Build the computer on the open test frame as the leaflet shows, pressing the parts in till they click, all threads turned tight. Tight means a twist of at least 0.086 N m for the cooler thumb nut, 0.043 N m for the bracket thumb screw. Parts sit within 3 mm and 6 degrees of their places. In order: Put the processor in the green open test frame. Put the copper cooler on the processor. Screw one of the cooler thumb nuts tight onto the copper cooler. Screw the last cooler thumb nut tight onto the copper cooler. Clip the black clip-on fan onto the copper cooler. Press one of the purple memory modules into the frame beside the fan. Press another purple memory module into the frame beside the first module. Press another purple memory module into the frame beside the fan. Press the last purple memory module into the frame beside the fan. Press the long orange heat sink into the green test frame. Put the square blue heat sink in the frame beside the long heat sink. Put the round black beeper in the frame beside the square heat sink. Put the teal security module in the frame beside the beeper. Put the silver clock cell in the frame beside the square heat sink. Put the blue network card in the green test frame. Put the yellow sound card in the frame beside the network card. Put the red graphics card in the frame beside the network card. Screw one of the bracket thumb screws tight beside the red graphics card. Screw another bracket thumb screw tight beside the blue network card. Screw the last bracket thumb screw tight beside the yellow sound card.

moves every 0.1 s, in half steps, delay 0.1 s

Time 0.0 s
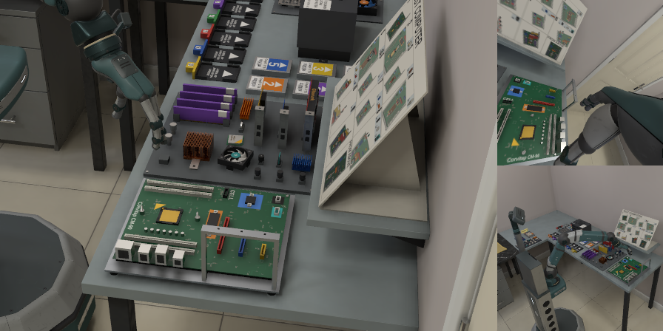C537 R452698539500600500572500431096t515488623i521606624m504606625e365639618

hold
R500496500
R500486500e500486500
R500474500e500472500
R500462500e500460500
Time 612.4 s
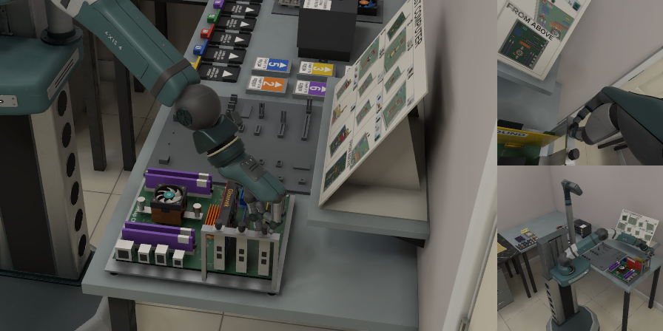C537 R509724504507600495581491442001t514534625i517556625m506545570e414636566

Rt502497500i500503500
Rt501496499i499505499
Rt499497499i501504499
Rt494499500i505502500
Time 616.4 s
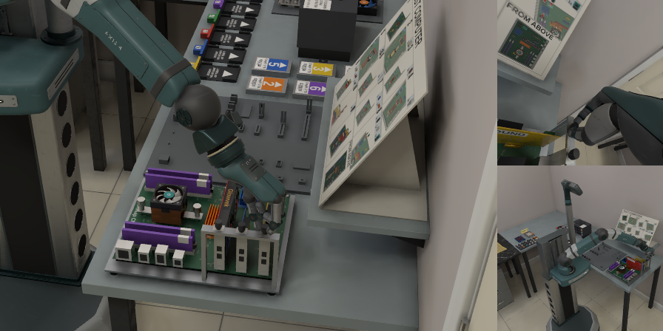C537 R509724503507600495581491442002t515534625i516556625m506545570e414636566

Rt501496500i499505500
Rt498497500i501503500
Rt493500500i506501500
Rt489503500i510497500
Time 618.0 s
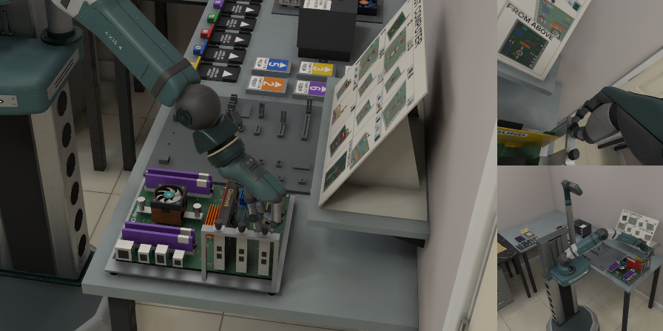C537 R509724503507600495581491442000t510535625i520555625m506545570e414636566

hold
Rt507512496
Rt502498500i500502500
Rt501495500i499505500
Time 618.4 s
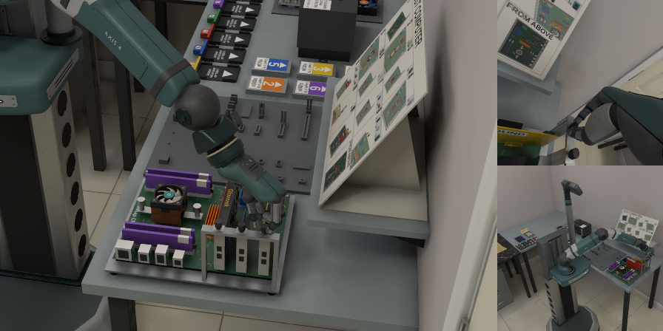C537 R509724503507600495581491442002t515534625i516557625m506545570e414636566

Rt500496500i500505500
Rt496498500i505502500
Rt491502500i509499500
Rt489505500i511495500
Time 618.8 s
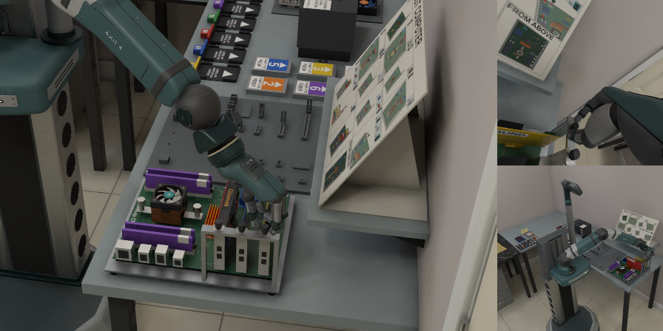C537 R509724504507600495581491442007t511530625i521561625m506545570e414636566

Rt492506500i506494500
Rt500508500i501493499
Rt507510499i496490497
Rt510511498i495489496
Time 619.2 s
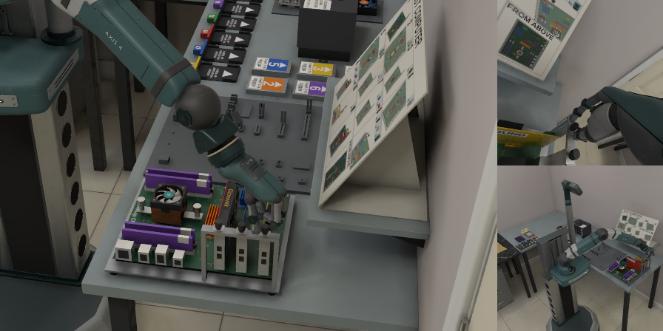C537 R509724504507600495581491442000t505537625i526554625m506545570e414636566

Rt510506499i496493498
hold
Rt509506498i496493497
Rt509508497
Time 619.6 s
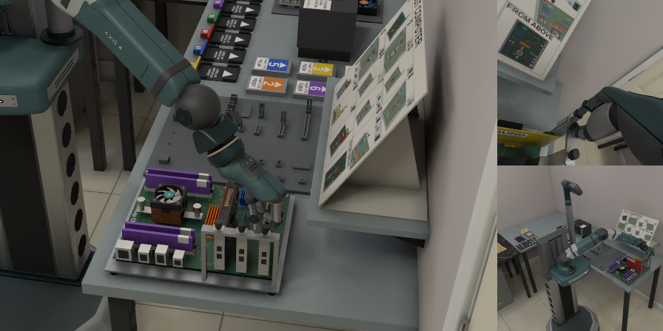C537 R509724504507600495581491442000t508537625i523553625m506545570e414636566

Rt509509497i496492496
Rt510510497
Ri497491496
Rt509511496
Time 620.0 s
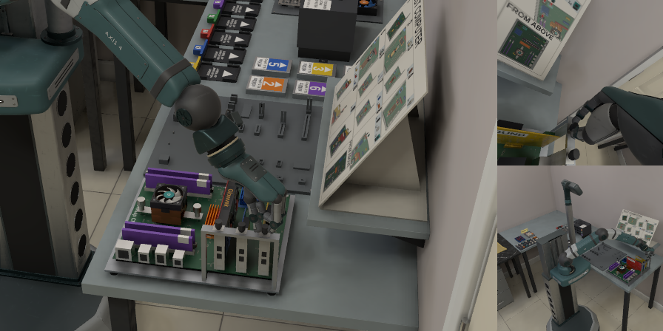C537 R509724503507600495581491442000t511535625i519556625m506545570e414636566

hold
Rt503499500i499501500
Rt502496500i499505500
Rt501496500
